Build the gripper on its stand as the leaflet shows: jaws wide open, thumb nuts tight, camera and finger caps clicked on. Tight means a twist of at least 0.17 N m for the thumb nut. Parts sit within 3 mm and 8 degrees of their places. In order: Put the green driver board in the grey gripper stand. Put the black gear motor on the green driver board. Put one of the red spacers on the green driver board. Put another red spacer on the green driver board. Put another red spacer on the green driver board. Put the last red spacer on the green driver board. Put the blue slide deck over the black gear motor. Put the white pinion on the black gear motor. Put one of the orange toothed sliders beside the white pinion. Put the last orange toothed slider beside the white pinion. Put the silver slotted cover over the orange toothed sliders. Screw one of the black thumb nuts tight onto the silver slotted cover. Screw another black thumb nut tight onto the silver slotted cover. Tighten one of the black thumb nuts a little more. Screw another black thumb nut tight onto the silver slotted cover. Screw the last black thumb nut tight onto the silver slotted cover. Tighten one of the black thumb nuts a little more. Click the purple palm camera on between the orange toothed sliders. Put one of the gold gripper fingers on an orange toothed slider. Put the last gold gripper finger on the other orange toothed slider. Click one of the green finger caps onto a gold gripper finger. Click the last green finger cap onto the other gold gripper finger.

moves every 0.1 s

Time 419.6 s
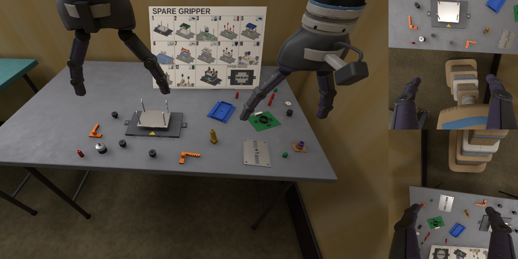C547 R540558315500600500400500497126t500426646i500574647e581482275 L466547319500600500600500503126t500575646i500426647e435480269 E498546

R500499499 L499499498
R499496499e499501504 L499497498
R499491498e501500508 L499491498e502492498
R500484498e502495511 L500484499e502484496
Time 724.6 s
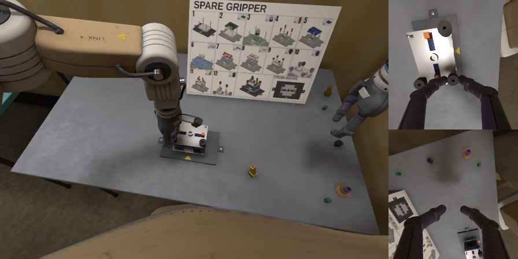C561 R589602311500600500455500411028t500478645i500522646e627517277 L481629316499600500482500402019t500518647i500482647e436537300 E495560

Lt500495498i500506498
Lt500488495i500515494
Lt500481492i500524489
Lt500481491i500524488
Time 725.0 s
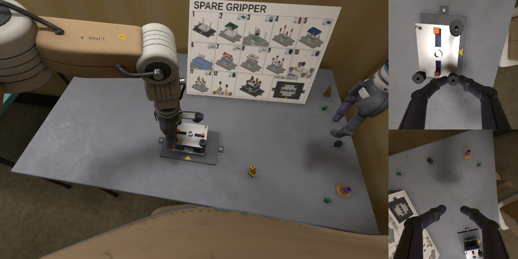C561 R589602311500600500455500411028t500478645i500522646e627517277 L481629316499600499493499400016t500516646i500484647e436537300 E495560

Lt500481492i500525488
L499499499501504500500
L500498499501524500500
L500498499500545499500
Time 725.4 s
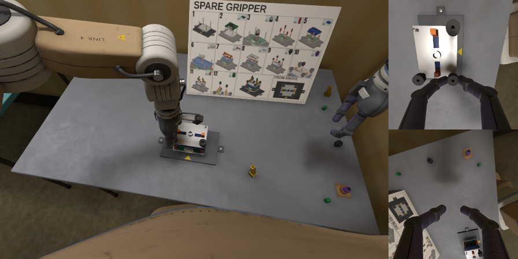C561 R589602311500600500455500411028t500478645i500522646e627517277 L481629316499600500480500402016t500516646i500484646e436537300 E495560

L500498499500557499500
L499498499500560500500e506486499
L500498499500561500500
L500498499500560500500e509483498
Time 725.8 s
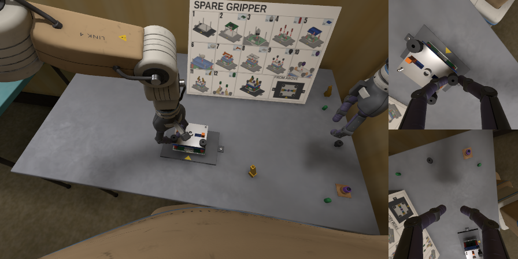C561 R589602311500600500455500411028t500478645i500522646e627517277 L482629316500600500414500449016t500516646i500484646e438531300 E495560

L500498499500561500500
L499498498500560500500
L499498498500560500500e503495499
L499498498500559500500e500501500
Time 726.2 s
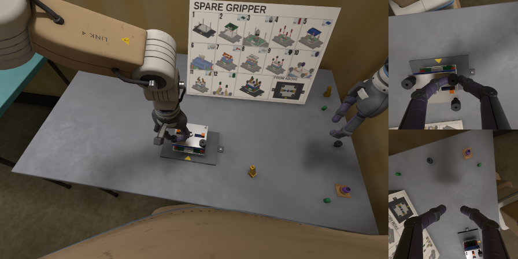C561 R589603311500600500455500411028t500478645i500522646e627517277 L481629316500600500405500532015t500516646i500484646e440527299 E495560

L499498498499560500500e501502500
L499498498500560500500e501501500
L499498498500561500500e501500500
L499498498500561500500e501501500
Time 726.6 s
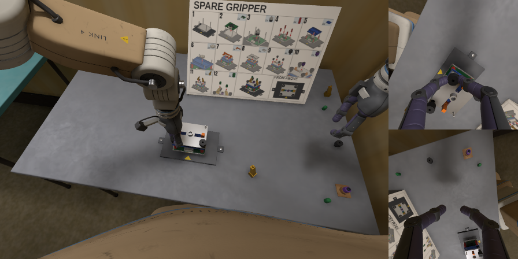C561 R589602311500600500455500411028t500478645i500522646e627517277 L482629316500600500462500593015t500516646i500484646e440527299 E495560

L499498498500561500500e501501500
L499498498500561500500
L498498498500560500500e501500500
L498498499500561500500e501503500
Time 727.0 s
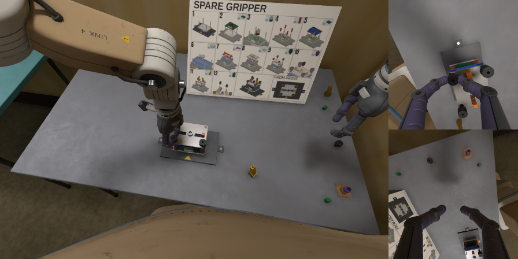C561 R589602311500600500455500411028t500478645i500522646e627517277 L482629316500600500546500589016t500516646i500484646e440526299 E495560

L498498499500560500500e501502500
L498498499500560500500t500486494i500519492e501500500
L498498499500560500500t500495498i500507498e501501500
L498498499500556500500t500501500i500499500e501501500
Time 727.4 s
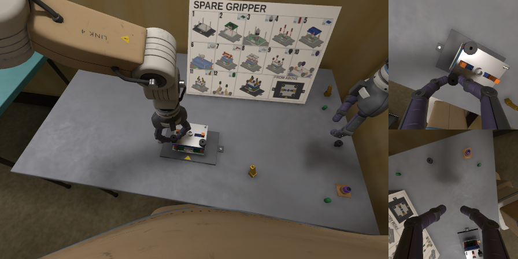C561 R589602311500600500455500411028t500478645i500522646e627517277 L481629316500600499597500522016t500516646i500484647e440527299 E495560

L499498499500536500500t500503500i500497500
L499499499500509500500t500504500i500495500e498505502
L499499499501478500500t500505500i500495500
L499499499501454500500t500503500i500497500
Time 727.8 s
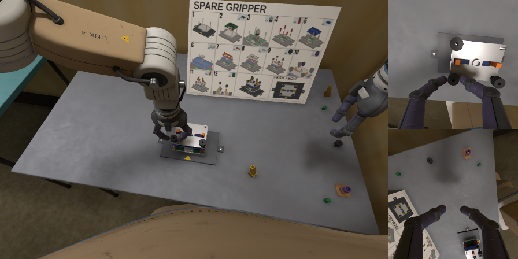C561 R589602311500600500455500411028t500478645i500522646e627517277 L481629316500600500600500504026t500521647i500479647e439529300 E495560

L499499499500442500500i500499500
L499499499500441500500e498512502
L499499499500440500500
L499499498500439500500
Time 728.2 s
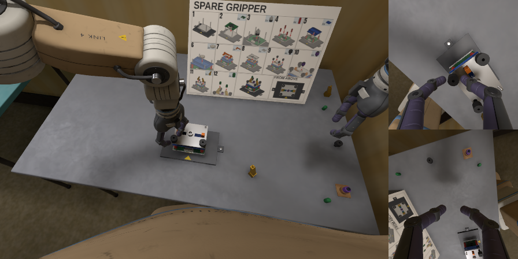C561 R589602311500600500455500411028t500478645i500522646e627517277 L482629316500600500563500577028t500523646i500478647e437534300 E495560

L499499498500440500500e499507500
L499499499500439500500e501502500
L499498499500438500500e503498501
L499498498500439500500e502501501
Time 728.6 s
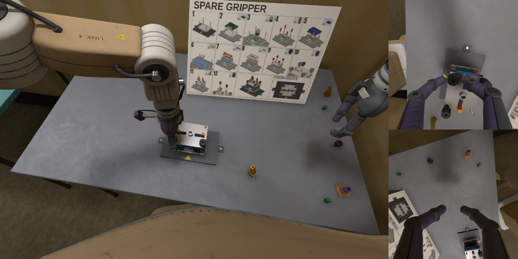C561 R589602311500600500455500411028t500478645i500522646e627517277 L482629316500600500483500599028t500523646i500478647e436535300 E495560

L499498498500439501500e504501500
L499499499500439500500e503502501
L499499499500440500500e502500500
L499499499500439500500e502500500
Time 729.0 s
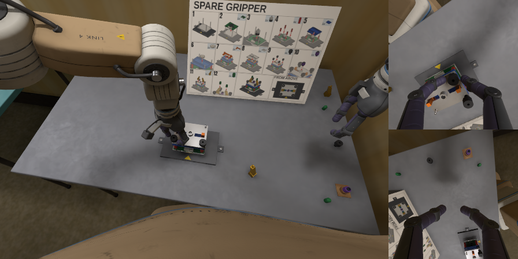C561 R589602311500600500455500411028t500478645i500522646e627517277 L481629316500600500414500551028t500523646i500478647e436536300 E495560

L499499499500439500500e502501500
L499499499500440500500e502500500
L499498498500439500500e501501500
L499499498500440500500e501502500
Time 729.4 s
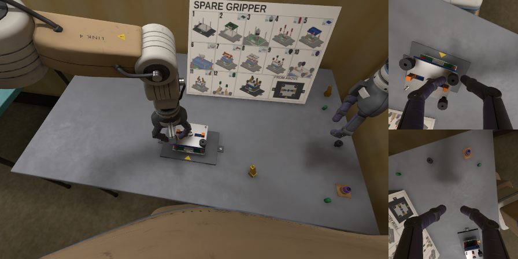C561 R589602311500600500455500411028t500478645i500522646e627517277 L481629316500600500406500466028t500523646i500478647e436535300 E495560

L499499499501439500500e502500500
L499499499501439500500t500494500i500505500
L499498499500440500500e500509500
L499499498500443500500t500494500i500505500
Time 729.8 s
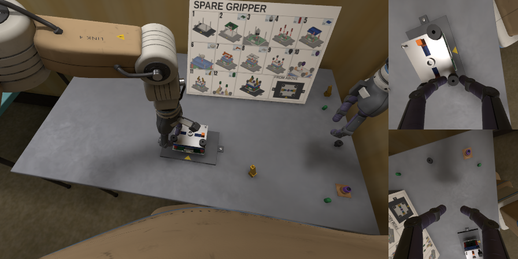C561 R589602311500600500455500411028t500478645i500522646e627517277 L482629316500600500465500406021t500519647i500481647e435537300 E495560

L499499499500464500500t500499500i500506500
Lt500497499i500501500
Lt500491497i500510496
Lt500484493i500519491
Lt500481491i500526487
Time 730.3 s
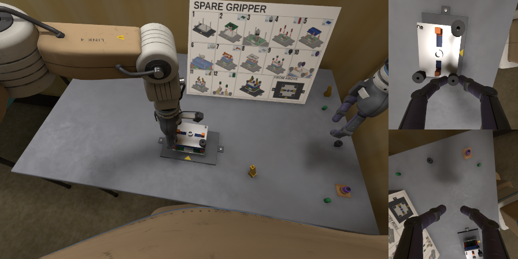C561 R589602311500600500455500411028t500478645i500522646e627517277 L481629316500600500496500400016t500516646i500484646e435540300 E495560

Li500525488
L499498499501503500500t500479490i500529485
L499498499501517500500t500473486i500537478
L499498499500532500500t500472485i500538476
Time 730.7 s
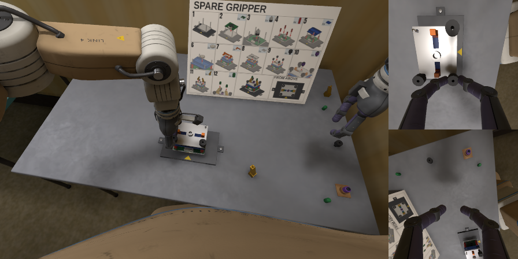C561 R589602311500600500455500411028t500478645i500522646e627517277 L481629316500600500480500402015t500515646i500484646e435539300 E495560

L499498499500541500500i500539476e504489500
L499497499500543500500
L499497499500543500500
L499498499500543500500
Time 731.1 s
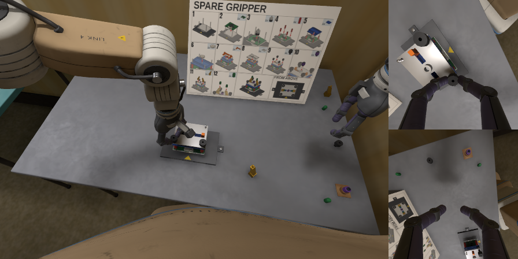C561 R589602311500600500455500411028t500478645i500522646e627517277 L481629316500600500428500431015t500515646i500484646e436535300 E495560

L499498499500543499500
L499497499500543500500e505489500
L499497499500542500500
L500497499500543500500
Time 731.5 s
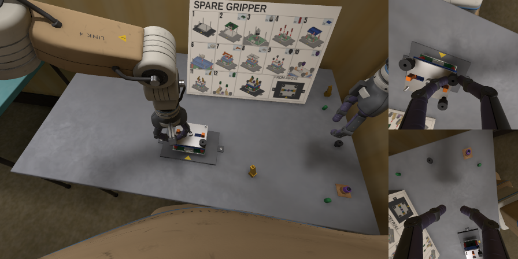C561 R589602311500600500455500411028t500478645i500522646e627517277 L481629316500600500401500485015t500515646i500484646e437531300 E495560

L499497499500543500500e507488498
L499498499500543500500
L499498499500544500500
L499497499500543500500e503498499
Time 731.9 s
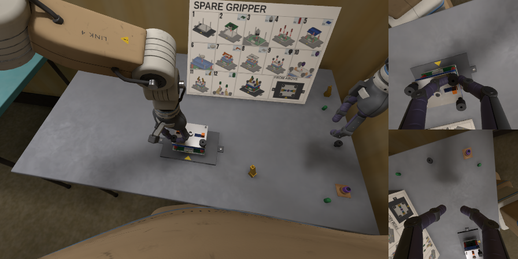C561 R589602311500600500455500411028t500478645i500522646e627517277 L481629316500600500411500545015t500515646i500484646e440527299 E495560

L499497499500542500500
L499498498500542500500e501500500
L499498498500542500500
L499497498500543500500e501500500
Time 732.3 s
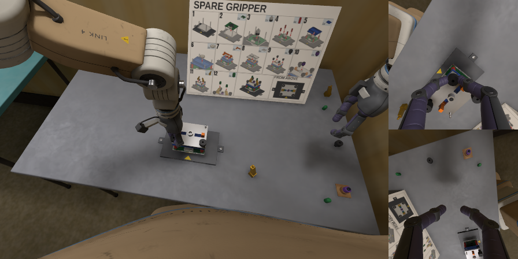C561 R589602311500600500455500411028t500478645i500522646e627517277 L481629316500600500453500588015t500515646i500484646e440526299 E495560

L499497498500544500500
L499498498500542500500e501503500
L499497498500543500500
L499497498500544500500e501501500
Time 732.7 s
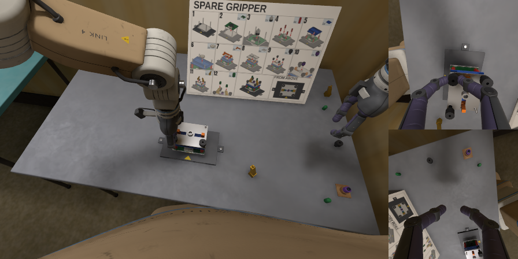C561 R589602311500600500455500411028t500478645i500522646e627517277 L482629316500600500512500599015t500515646i500484646e440526299 E495560

L499498498500544500500e501504500
L499498498500542500500
L499497499500542500500e501501500
L499497498500541500500
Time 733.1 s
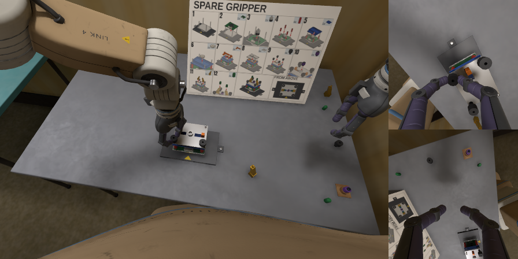C561 R589602311500600500455500411028t500478645i500522646e627517277 L482629316500600500567500575015t500515646i500484646e440527299 E495560

L499497498500531500500
L499499499500492500500
hold
hold
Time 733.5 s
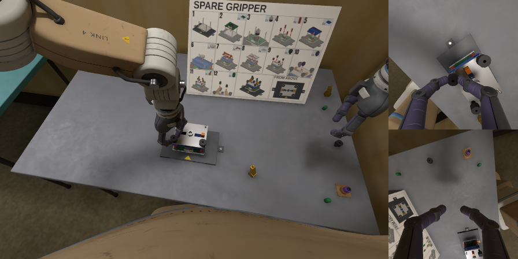C561 R589602311500600500455500411028t500478645i500522646e627517277 L482629316500600500567500575015t500515646i500484646e440528299 E495560

hold
hold
L499498498500508500500
L498497498501515500500
L498497498501519499500
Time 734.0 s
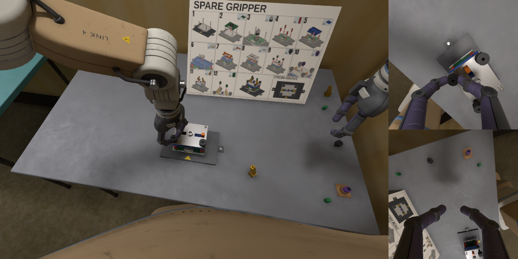C561 R589602311500600500455500411028t500478645i500522646e627517277 L482629316500600500574500567015t500515646i500484646e440527299 E495560

L498497498500518500500e500502500
L499497498500512500500
L499497498500505500500
hold
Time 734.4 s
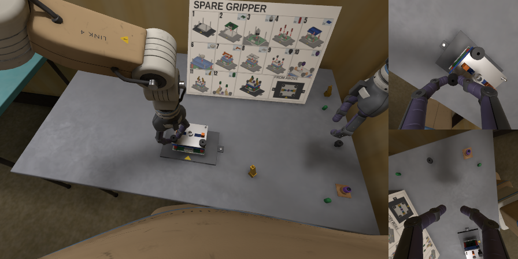C561 R589602311500600500455500411028t500478645i500522646e627517277 L482629316500600500584500554015t500515646i500484646e439527299 E495560

hold
L498497498500494500500
L498497498500487500500
L498497498500483500500
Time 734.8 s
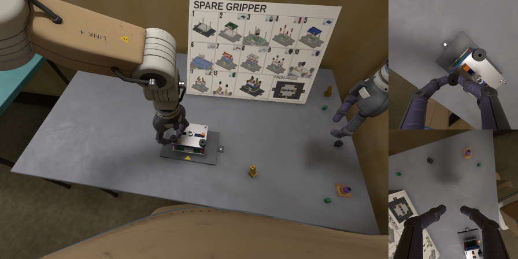C561 R589602311500600500455500411028t500478645i500522646e627517277 L481629316500600500579500561015t500516646i500485646e439528299 E495560

L498497498500483500500
L498497498500489500500
hold
hold
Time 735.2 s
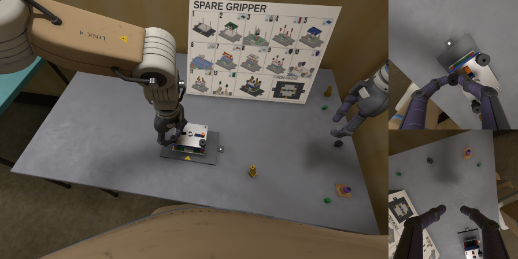C561 R589602311500600500455500411028t500478645i500522646e627517277 L481629316500600500569500572015t500516646i500485646e438529299 E495560

L498497498500506500500
L498497498500513500500
L498497498500516500500
L498497498500516500500
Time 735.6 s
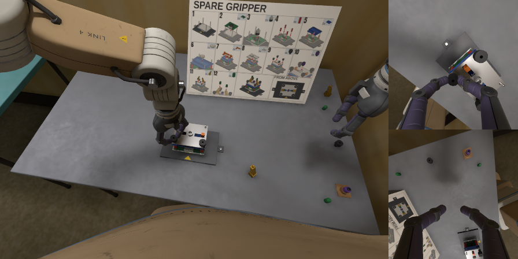C561 R589602311500600500455500411028t500478645i500522646e627517277 L481629316500600500579500561015t500516646i500485646e439528299 E495560

L498497498500511500500
hold
hold
L499499499500500500500
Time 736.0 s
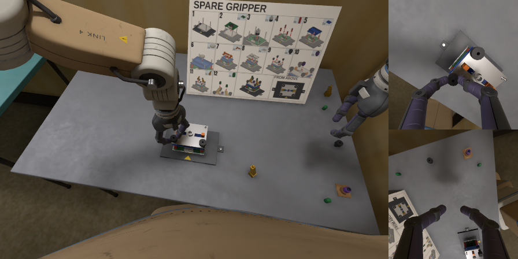C561 R589602311500600500455500411028t500478645i500522646e627517277 L481629316500600500584500554015t500516646i500484646e439527299 E495560

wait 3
Lt500476488i500534480
Lt500490496i500516494
Lt500501500i500499500
Lt500503500i500498500
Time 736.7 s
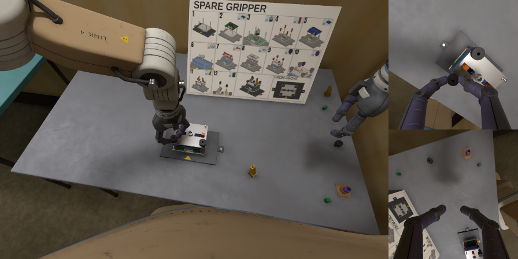C561 R589602311500600500455500411028t500478645i500522646e627517277 L482629316500600500584500554017t500517646i500483646e439527299 E495560

Lt500504500i500496500
Lt500505500i500495500
Li500495500
Li500498500
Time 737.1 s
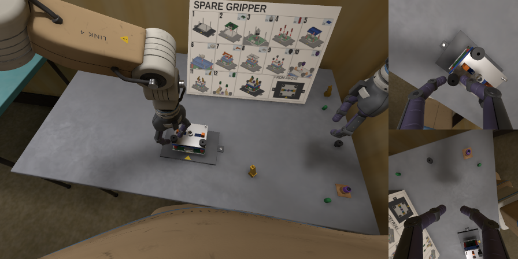C561 R589602311500600500455500411028t500478645i500522646e627517277 L482629316500600500584500554029t500523646i500478646e439527299 E495560

L499498498
hold
hold
hold
R508507501500491500500t500496500i500504500 L497485499
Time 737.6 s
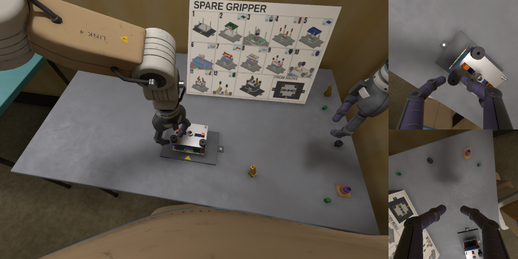C561 R589602311500600500455500411028t500478645i500522646e627517277 L481629316500600500584500553029t500523646i500478646e439527299 E495560

R518516504500481500500 L493472498500499500500
R526525506500472500500 L478470494500498500500
R529528507501468500500 L461479490500496500500
R531530508501466499500 L450485488499496500500
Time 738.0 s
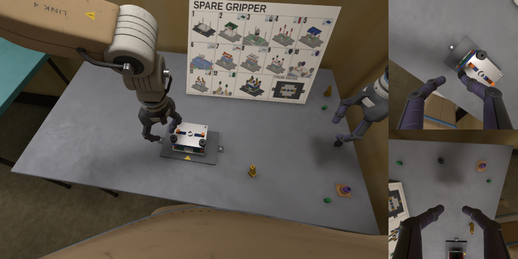C561 R599612314499600499489499401035t500474646i500526646e629523275 L473619314500600501583499556029t500523646i500478646e428519299 E495560

R532529509501465499500 L447487487499496500500
R533530509501465500500e503519499 L446488487499495500500
R533530508501465500500e504521499 L447488487499495501500
R533531508502465500500e500522502 L446488487499495501500
